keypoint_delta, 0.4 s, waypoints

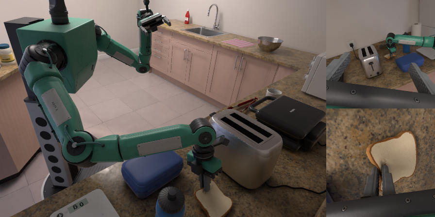R 174 600 465, 16 97 -20, 61 -26 -75, 7. L -14 218 1071, 36 11 -93, -88 37 -30, 110. Camera 648, 3 53 84, 100 -5 0

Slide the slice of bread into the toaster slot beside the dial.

R523459471484503523490506515 L500500500501501500501500500
